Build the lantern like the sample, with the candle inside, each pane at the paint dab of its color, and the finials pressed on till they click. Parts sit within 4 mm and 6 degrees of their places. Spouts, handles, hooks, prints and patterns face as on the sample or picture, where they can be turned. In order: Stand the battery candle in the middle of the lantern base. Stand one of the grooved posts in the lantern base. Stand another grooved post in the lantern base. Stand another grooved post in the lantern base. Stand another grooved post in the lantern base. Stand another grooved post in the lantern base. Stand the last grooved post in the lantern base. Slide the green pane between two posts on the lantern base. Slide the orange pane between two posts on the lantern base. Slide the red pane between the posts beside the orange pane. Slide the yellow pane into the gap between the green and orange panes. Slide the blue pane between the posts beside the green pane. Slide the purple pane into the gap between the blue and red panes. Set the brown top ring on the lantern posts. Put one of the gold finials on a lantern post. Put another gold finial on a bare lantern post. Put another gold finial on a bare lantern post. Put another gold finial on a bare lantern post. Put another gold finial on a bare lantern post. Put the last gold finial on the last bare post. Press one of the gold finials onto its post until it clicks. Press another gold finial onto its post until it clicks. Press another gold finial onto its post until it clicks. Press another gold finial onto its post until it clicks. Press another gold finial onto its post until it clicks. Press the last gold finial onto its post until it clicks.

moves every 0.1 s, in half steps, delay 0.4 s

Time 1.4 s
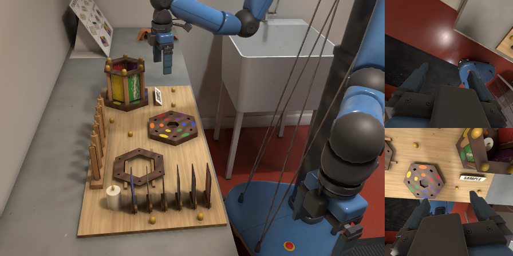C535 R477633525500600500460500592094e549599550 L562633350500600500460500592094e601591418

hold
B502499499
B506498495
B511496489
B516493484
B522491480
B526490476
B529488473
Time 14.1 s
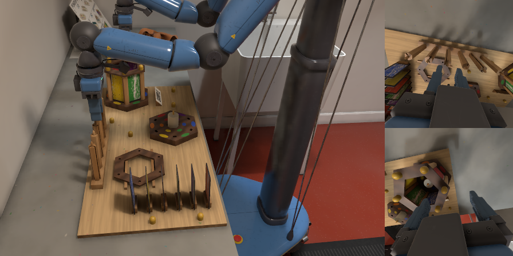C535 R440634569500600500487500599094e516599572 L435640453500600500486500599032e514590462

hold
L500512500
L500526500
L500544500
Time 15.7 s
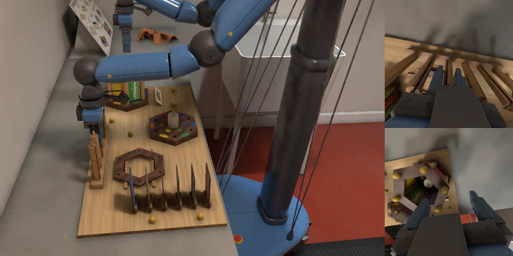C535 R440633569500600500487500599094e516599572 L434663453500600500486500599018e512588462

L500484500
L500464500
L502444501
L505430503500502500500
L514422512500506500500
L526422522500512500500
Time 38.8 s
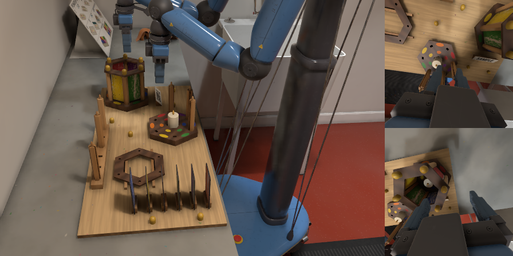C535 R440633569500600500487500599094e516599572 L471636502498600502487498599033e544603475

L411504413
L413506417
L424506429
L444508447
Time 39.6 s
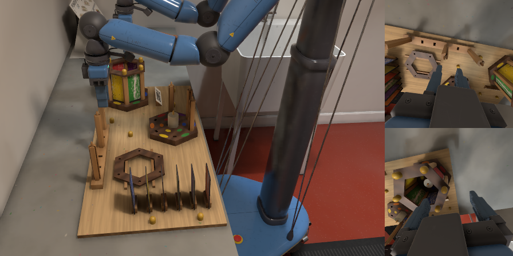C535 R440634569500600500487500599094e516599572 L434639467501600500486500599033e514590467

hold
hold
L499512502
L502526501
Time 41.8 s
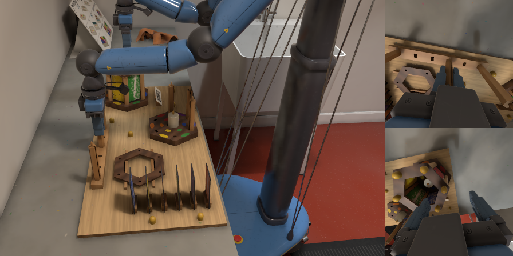C535 R440633569500600500487500599094e516599572 L432663466500600500487500599018e511587467

L514426504
L531430508
L555454514
L577480521
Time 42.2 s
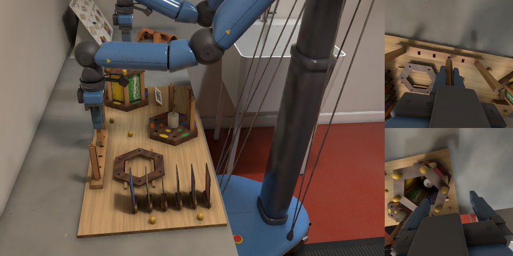C535 R440634569500600500487500599094e516599572 L433652466500600500487500599018e513589467

L597506527
L613524531
L620532533
L620534533
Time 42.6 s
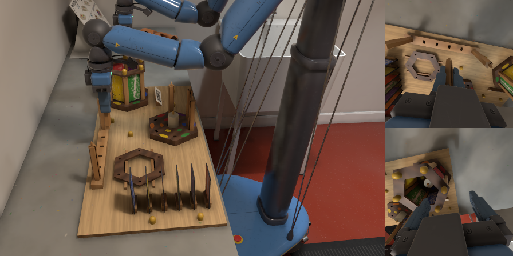C535 R440634569500600500487500599094e516599572 L444642469500600500487500599018e523595468

L618532532
L611530532
L591524526
L565518518
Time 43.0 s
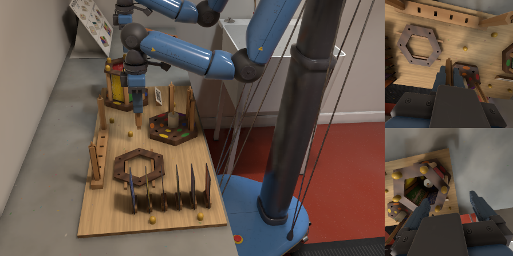C535 R440633569500600500487500599094e516599572 L469648475500600500487500599018e547604469

L535518509
L514518504
L502512501
L500508500
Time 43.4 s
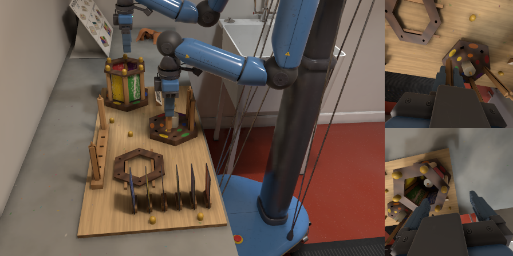C535 R440633569500600500487500599094e516599572 L489653481500600500487500599018e567606467

L500506500
L500504500
hold
hold
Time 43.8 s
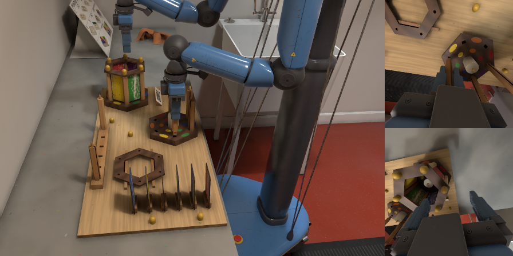C535 R440634569500600500487500599094e516599572 L491656481500600500487500599018e569605466

hold
L500504500
L502510501
L503518499
L503524499
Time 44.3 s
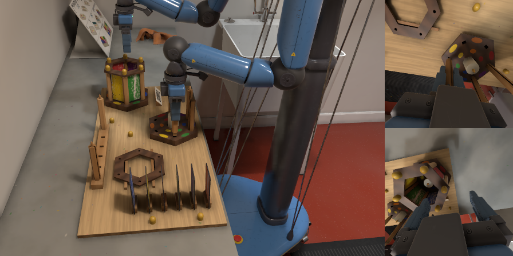C535 R440633569500600500487500599094e516599572 L491657481500600500487500599018e569605466

L503526499
L503528499
hold
L501514498
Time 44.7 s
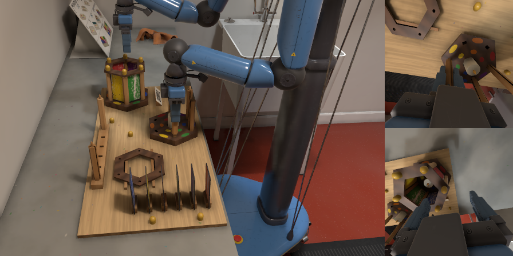C535 R440633569500600500487500599094e516599572 L491659481500600500487500599018e569605466

hold
hold
L500506500
L500502500500500500515
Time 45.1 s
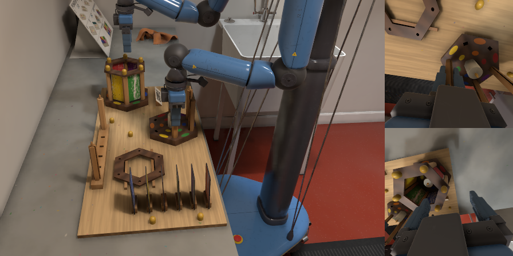C535 R440633569500600500487500599094e516599572 L491662481500600500487500599018e569605466

hold
hold
hold
hold
hold
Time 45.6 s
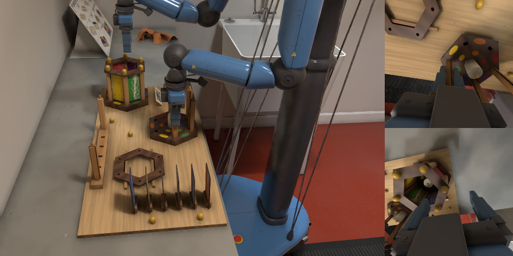C535 R440634569500600500487500599094e516599572 L491662481500600500487500599018e569605466

L500496500
L503482499
L502464501
L500434500501500503500
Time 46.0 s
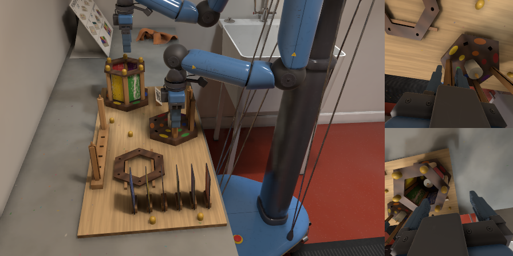C535 R440633569500600500487500599094e516599572 L491662481500600500487500599033e569605466

L498408499501500506500
L493406496500500507500
L486420488500500507500
L470446473501500506500
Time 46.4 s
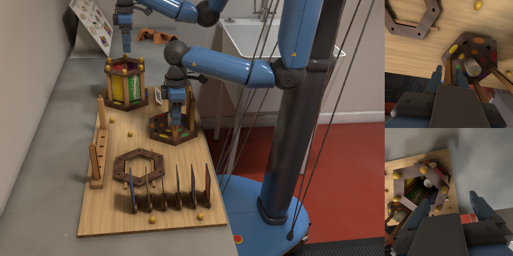C535 R440633569500600500487500599094e516599572 L491656481500600500487500599033e569605466

L451474454499500504500
L432492432
L418502418498500496500
L412506412498500492500
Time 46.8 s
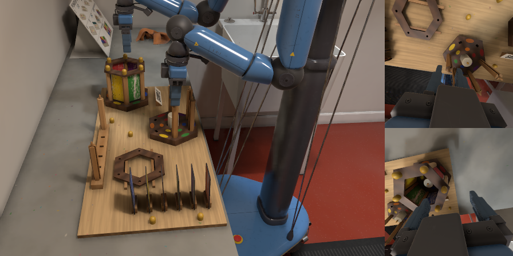C535 R440633569500600500487500599094e516599572 L489638479494600501487498599033e565606467

L411506409498500492500
L411506409499500494500
L411504409499500497500
L411504409499500497500
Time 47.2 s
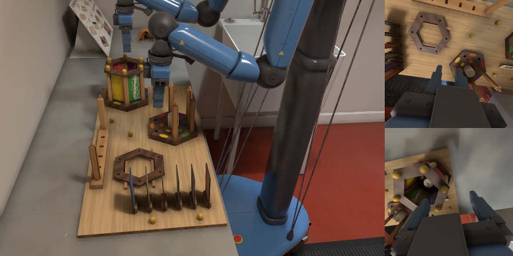C535 R440633569500600500487500599094e516599572 L473636464495600500487499599033e548604466

L414506413
L425506428
L443508444
L466516468
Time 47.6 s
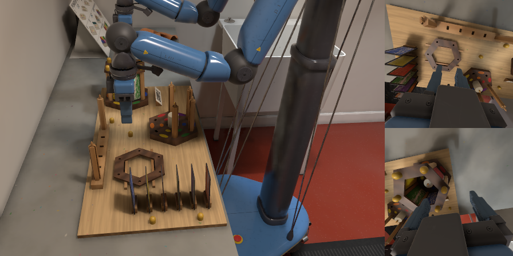C535 R440633569500600500487500599094e516599572 L453638444500600501487499599033e527597458

L485522486
L495514497
hold
hold
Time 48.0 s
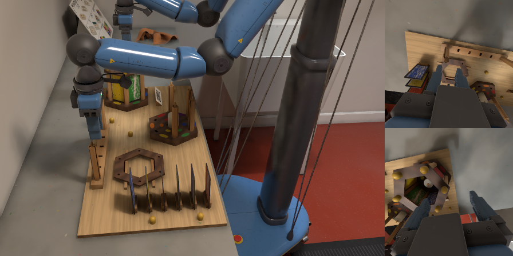C535 R440634569500600500487500599094e516599572 L439639429501600501487499599033e514589452

hold
L500512500
L502526501
L502544501
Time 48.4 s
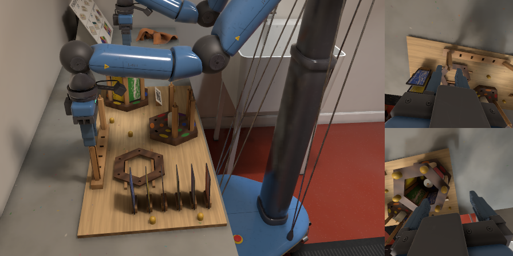C535 R440633569500600500487500599094e516599572 L437642428500600500487500599033e514588452

L500558500
L500564500
L500562500
L500548500
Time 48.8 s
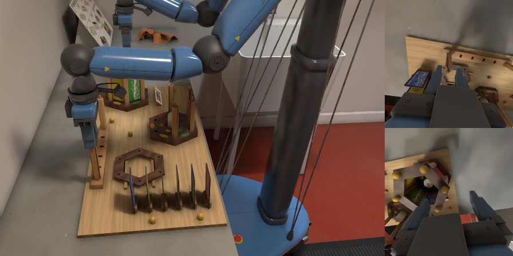C535 R440633569500600500487500599094e516599572 L437646428500600500487500599033e514588452

L502532501500498500468
L502516501
L500504500
hold
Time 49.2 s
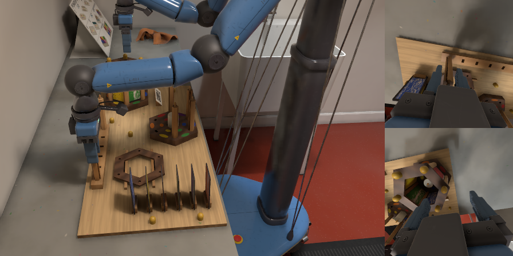C535 R440633569500600500487500599094e516599572 L437660428500600500487500599033e513587451

hold
hold
hold
hold
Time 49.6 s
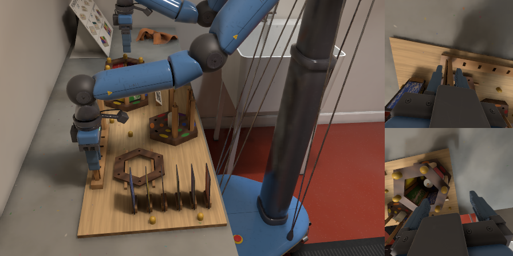C535 R440633569500600500487500599094e516599572 L437663428500600500486500599018e512587451

L502486501
L502468501
L503450502
L505440508500498500500
L511440524500492500500
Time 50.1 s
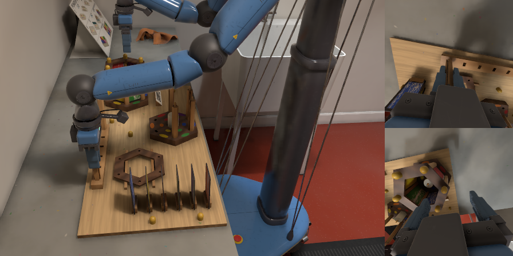C535 R440634569500600500487500599094e516599572 L437662428500600500486500599018e512587451

L517450540500484500500
L529472562500474500500
L538492584501466498500
L544506598501462498500
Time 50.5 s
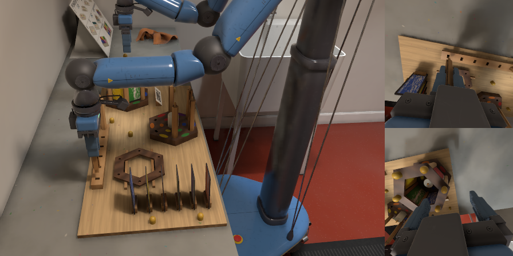C535 R440633569500600500487500599094e516599572 L439650431500600500483500599018e516590453

L546512602501462498500
L546514602500462500500
L544512601500460500500
L544512601503460499500
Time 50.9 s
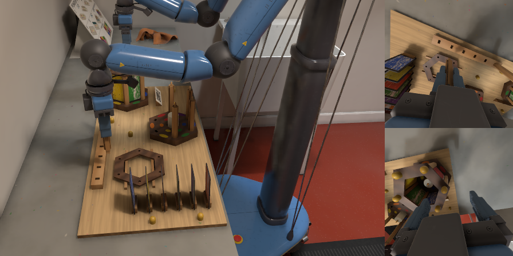C535 R440633569500600500487500599094e516599572 L446647448500600500460500592018e525596461

L546512602503460499500
L544512601501460498500
L544512601500460500500
L544512598502460501500
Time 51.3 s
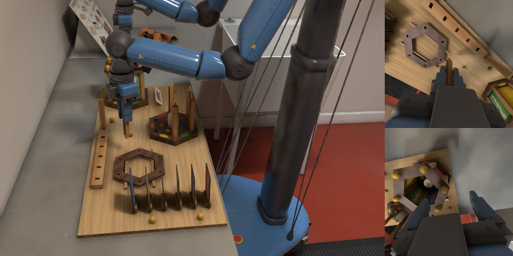C535 R440633569500600500487500599094e516599572 L456649470500600500435500576018e536601468

L541510594503462499500
L534508577501470498500
L524508554500478500500
L512512529502488501500
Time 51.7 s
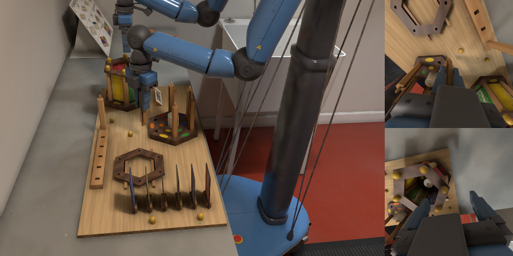C535 R440633569500600500487500599094e516599572 L466652492500600500415500553018e544603473

L505514510503496499500
L502512501
L500508500
L498504499
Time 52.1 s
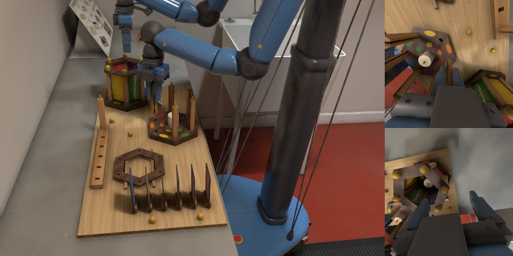C535 R440633569500600500487500599094e516599572 L472654505500600500407500538018e546603475

L500502500
L500502500
hold
hold
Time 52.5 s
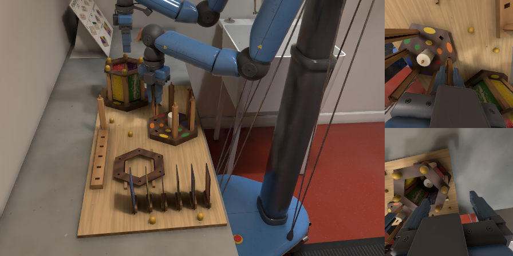C535 R440633569500600500487500599094e516599572 L472656505500600501407500538018e546603475

hold
L500504500
L500510500
L500518500
L500522500
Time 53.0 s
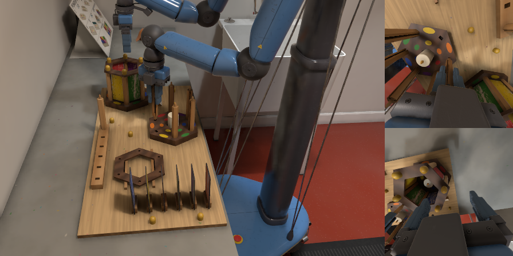C535 R440633569500600500487500599094e516599572 L472657505500600501407500538018e546603475

L501526498
L501528498
L501524498
hold
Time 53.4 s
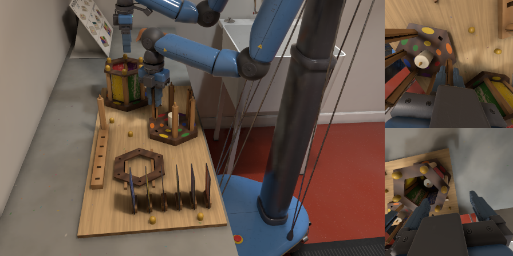C535 R440633569500600500487500599094e516599572 L472660505500600501407500538018e546603475

hold
hold
L501506498
L500502500500500500515
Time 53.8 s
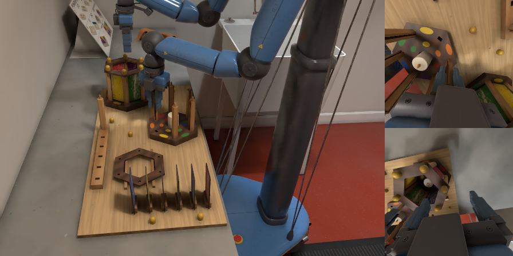C535 R440633569500600500487500599094e516599572 L472662505500600501407500538018e546603475

hold
hold
hold
L501496498
L503482499
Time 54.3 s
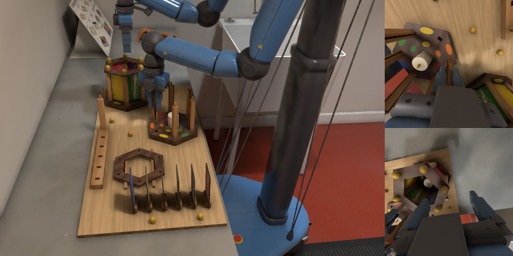C535 R440634569500600500487500599094e516599572 L472662505500600501407500538021e546603475

L502464501
L499434502
L498408499
L495406497
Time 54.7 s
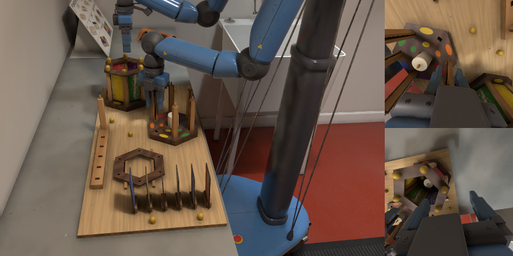C535 R440633569500600500487500599094e516599572 L472661505500600501407500538033e546603475

L486420496
L464448489
L442474479
L414494470
